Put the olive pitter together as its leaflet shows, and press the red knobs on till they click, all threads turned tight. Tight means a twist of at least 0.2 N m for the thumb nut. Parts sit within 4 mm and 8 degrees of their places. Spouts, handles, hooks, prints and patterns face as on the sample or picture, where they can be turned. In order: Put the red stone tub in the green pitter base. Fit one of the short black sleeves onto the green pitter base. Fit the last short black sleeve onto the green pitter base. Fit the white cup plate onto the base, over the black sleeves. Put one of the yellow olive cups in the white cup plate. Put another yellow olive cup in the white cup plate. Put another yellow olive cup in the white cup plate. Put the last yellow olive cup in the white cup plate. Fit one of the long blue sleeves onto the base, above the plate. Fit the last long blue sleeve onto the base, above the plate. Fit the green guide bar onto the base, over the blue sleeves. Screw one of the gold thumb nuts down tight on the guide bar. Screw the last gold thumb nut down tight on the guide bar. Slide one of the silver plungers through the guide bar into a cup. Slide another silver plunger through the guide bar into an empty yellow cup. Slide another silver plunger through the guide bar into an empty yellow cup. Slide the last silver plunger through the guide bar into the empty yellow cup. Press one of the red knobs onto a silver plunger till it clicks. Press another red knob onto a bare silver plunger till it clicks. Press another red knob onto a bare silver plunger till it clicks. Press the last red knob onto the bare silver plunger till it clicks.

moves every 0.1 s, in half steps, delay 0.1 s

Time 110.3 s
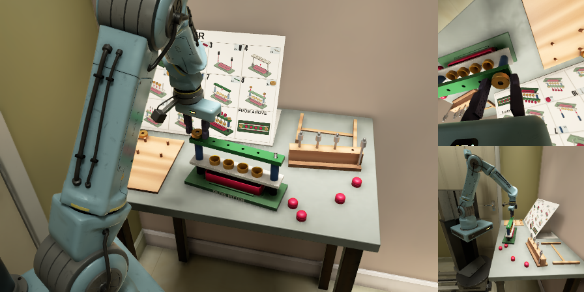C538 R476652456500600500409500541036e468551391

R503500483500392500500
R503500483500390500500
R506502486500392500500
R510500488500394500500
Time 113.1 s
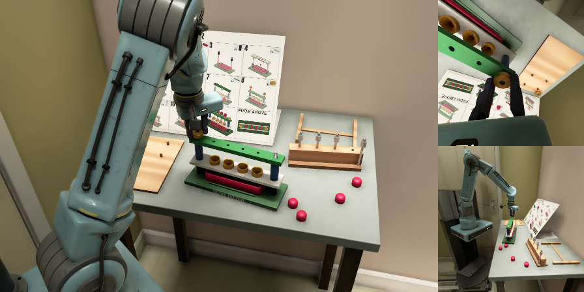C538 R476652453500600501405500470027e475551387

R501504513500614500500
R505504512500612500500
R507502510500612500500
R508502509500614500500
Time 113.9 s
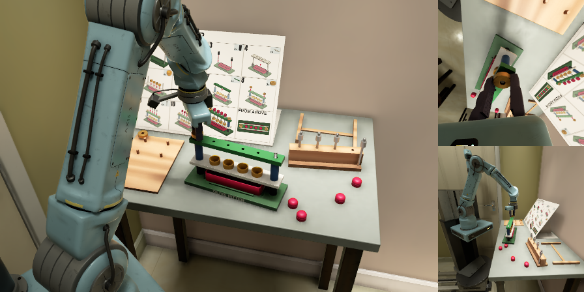C538 R479652458501600500491500600027e463551395

R513502496501612501500
R510502493500612500500
R510502490500612500500
R507502490500610500500
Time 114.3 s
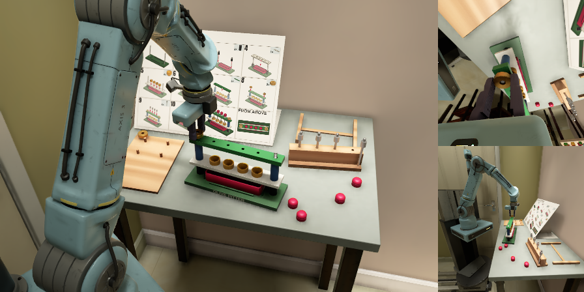C538 R482652457501600500561500579027e460550396

R505502487500610500500
R503502486500612500500
R501502486500606500500
R498502489500590500500
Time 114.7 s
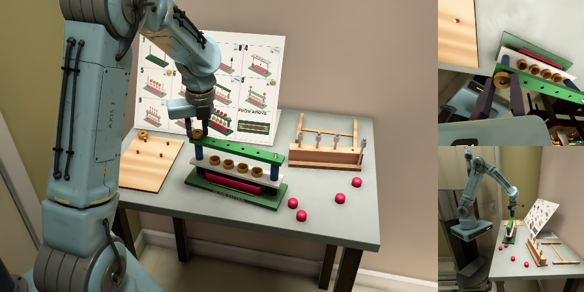C538 R483652455501600499600499507027e454550397

R497502491500566500500
R499502496500532500500
hold
hold
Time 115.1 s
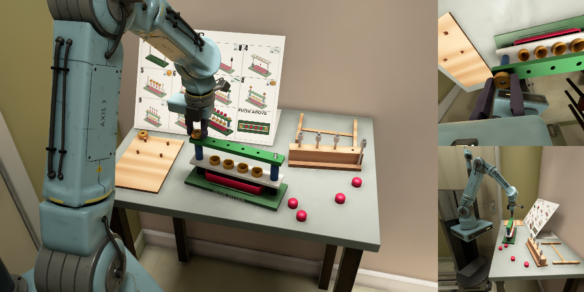C538 R483652453501600500591499458027e451549398

R500502500500500500510
R500502500500500500509
hold
hold
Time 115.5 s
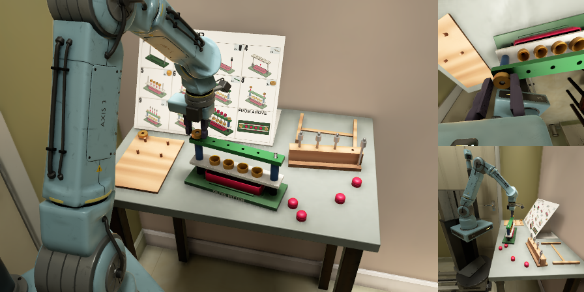C538 R483652453501600500591499458036e451549398

R501500501500486500500
R506500503500460500500
R507498507500432500500
R504498513500408500500
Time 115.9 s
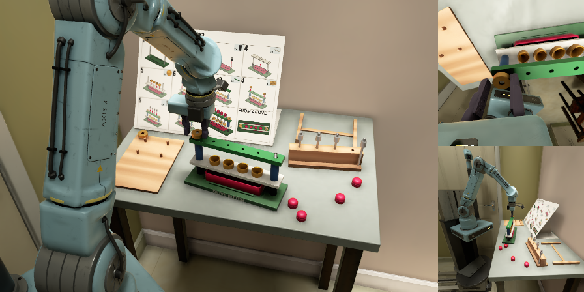C538 R483652453501600499596499471036e452550398

R501500516500396500500e530504497
R497500517500390500500e531504495
R492500515500390500500
R488500514500390500500
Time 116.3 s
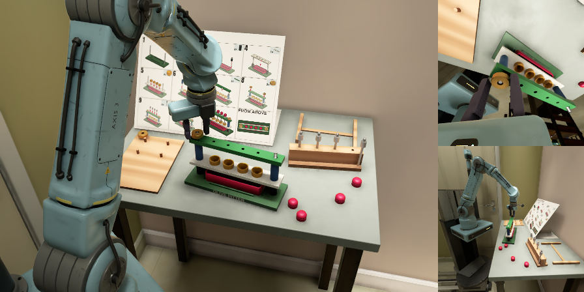C538 R484652456501600500589500545036e458550397

R487500509500390500500
R486500505500390500500
R484500504500392500500
R484500501500390500500
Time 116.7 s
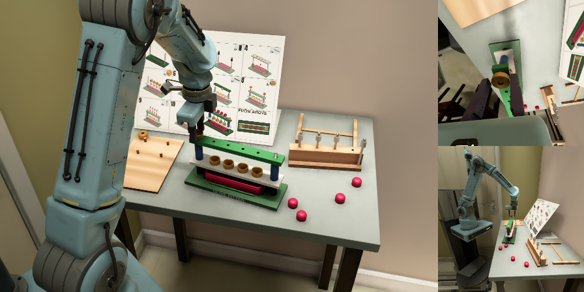C538 R481652458501600500525500597036e462551396

R483500497500390500500
R483500494500390500500e526502487
R486502491500390500500
R491502487500390500500
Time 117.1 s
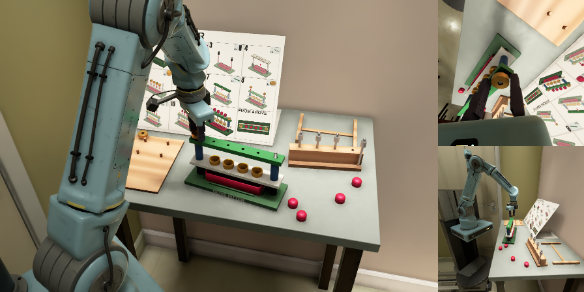C538 R477652458500600500444500583036e466551393

R492500486499388499500
R495500483499390499500
R498500483500392500500
R502498485500392500500
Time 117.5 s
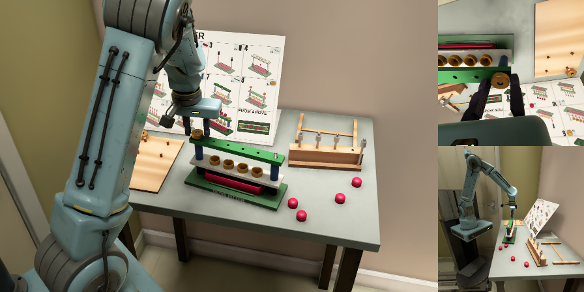C538 R475652454501600500400501502036e472551389

R505500485499392501500
R509502486499394501500e537510482
R512500489500394500500e539510480
R513500491500396500500e537510482
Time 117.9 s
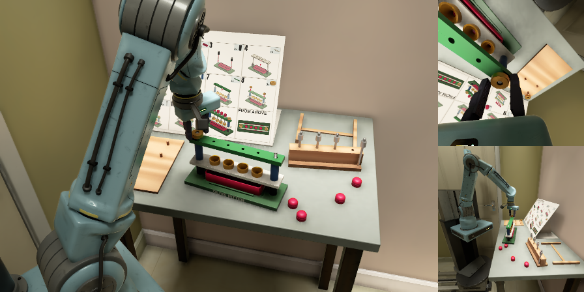C538 R476652452500600500424500435036e477552386

R513500493500396500500
R516500496500396500500
R516500499500398500500
R513502505499410501500
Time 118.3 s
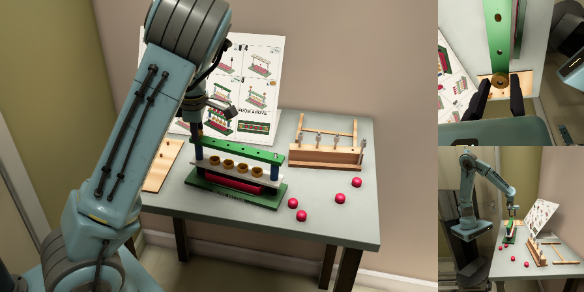C538 R479652450500600500493500400036e486555382

R508502509499428501464
R505500506500458500500
R501498501500486500500
hold
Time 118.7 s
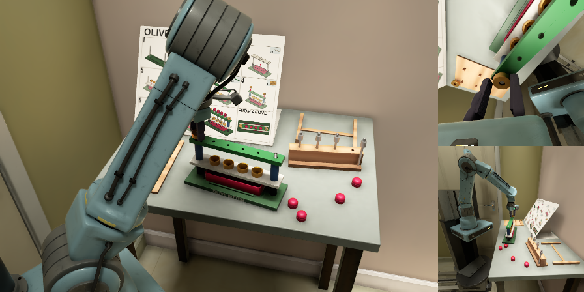C538 R482652451500600500545500411029e491558382

R499500499
hold
R499500499500506500500
R494500497500532500500
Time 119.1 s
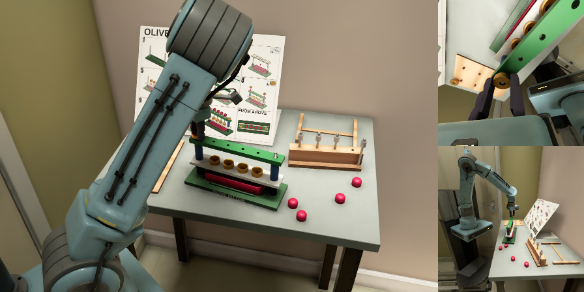C538 R481652451500600500546500411028e491559382

R492502497500560500500
R487502498500584500500e474486505
R486502499500598500500e470486506
R486502502500604500500e464484511
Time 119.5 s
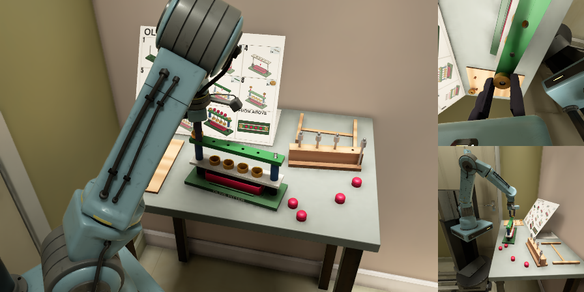C538 R480652451500600500507500400028e487556383

R486502505501604499500e463484513
R488502508501608499500
R490502510500606500500
R492502512500608500500
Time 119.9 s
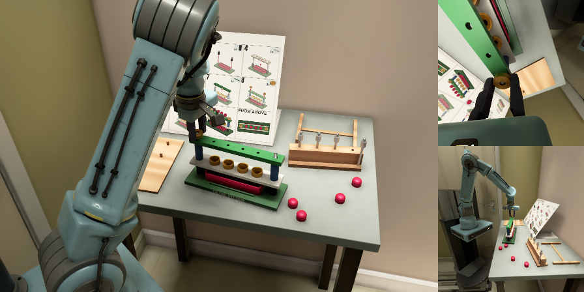C538 R477652452500600500433500425028e480553385

R494502514500610500500
R497502514500612500500
R501502516501612499500
R502502514501610499500
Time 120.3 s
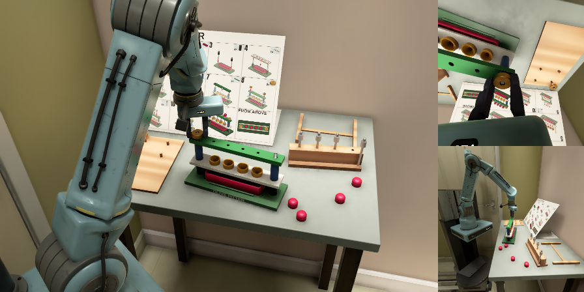C538 R476653454500600500400500500028e472551389

R507502513500612500500
R508502512500612500500
R511502509500612500500
R512502508500610500500
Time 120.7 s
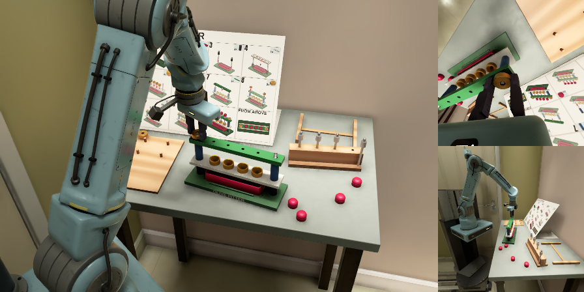C538 R477653457500600500433500575027e467551393

R514502503500610500500e487500512
R514502501500612500500e487500509
R514502498500608500500
R514502495500608500500
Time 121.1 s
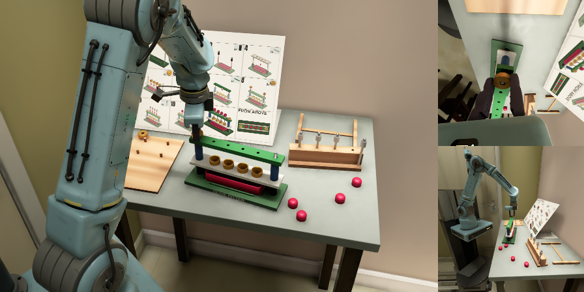C538 R480653458500600500512500599027e463551395

R512502492500610500500
R510502490500612500500
R508502488500610500500
R505502487500608500500
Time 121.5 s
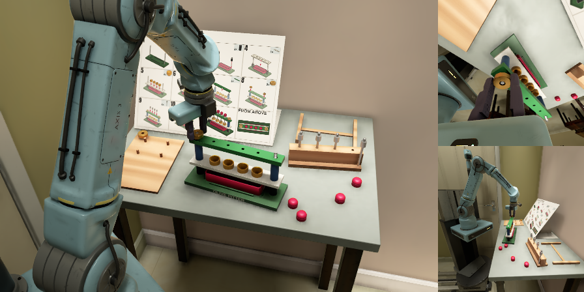C538 R483653456500600500582500557027e458550397

R502502485500608500500
R499502487500598500500
R498502489499582501500
R497502491499552501500
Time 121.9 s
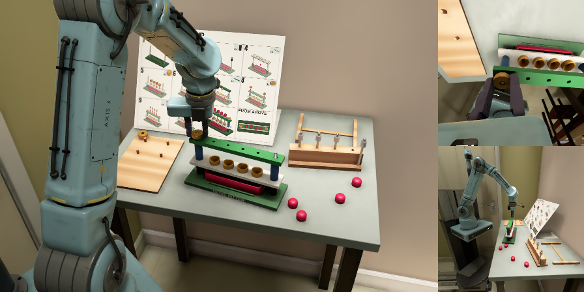C538 R483653454501600500598499481027e452549398

hold
hold
R500500500500500500500
hold
hold
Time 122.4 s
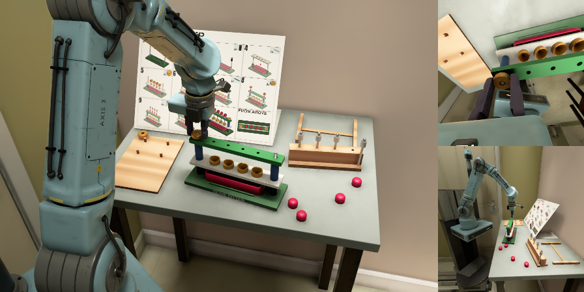C538 R483653453501600500591499458027e450549398

hold
hold
R500500500500500500510
R500500500500500500508
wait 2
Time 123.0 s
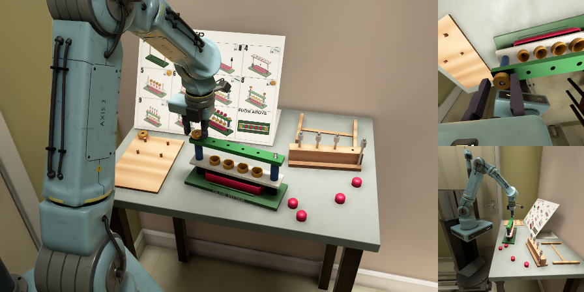C538 R483653453501600500591499458036e450549398

R501500501500482500500
R506500503500454500500
R507500507500426500500
R504500513499404501500
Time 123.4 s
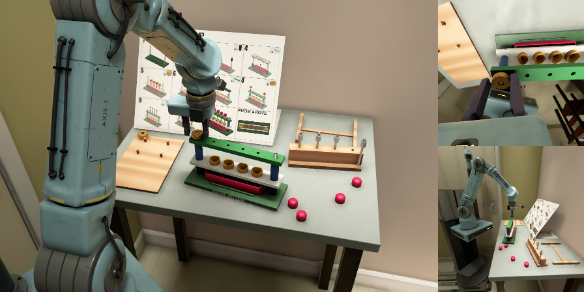C538 R484653453501600500598499481036e452549398

R499500517500392500500
R494500517500388500500
R491500514500390500500
R490500512500390500500
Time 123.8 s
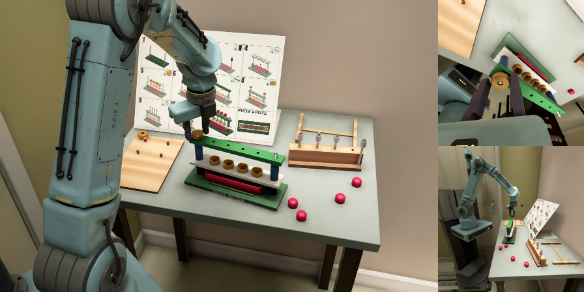C538 R483653457500600500581500558036e457550398

R487500509500390500500
R484500507500392500500
R483500502500388500500e524502491
R483500499500388500500e524502488
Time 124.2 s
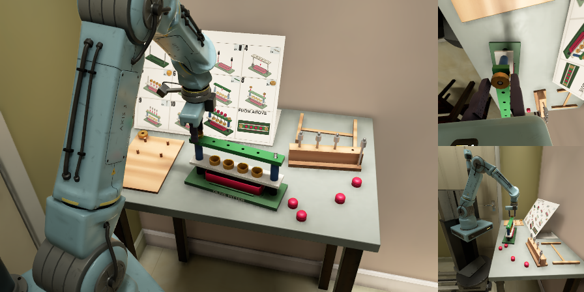C538 R480653459500600500511500599036e461551397

R485500495500388500500e522500488
R485500492500392500500e519500488
R488500490500392500500e519500485
R489500488500390500500e520500484
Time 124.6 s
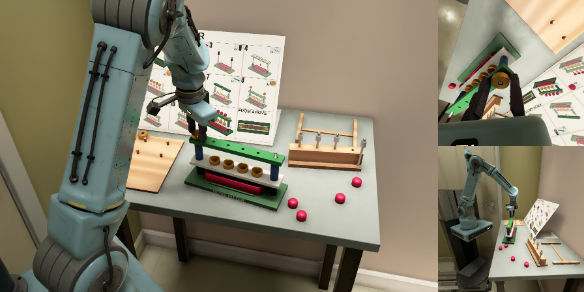C538 R477653457500600500433500574036e466551394

R492500486500390500500e522500482
R495500483500392500500e523500481
R498500483500388500500
R503500483500388500500
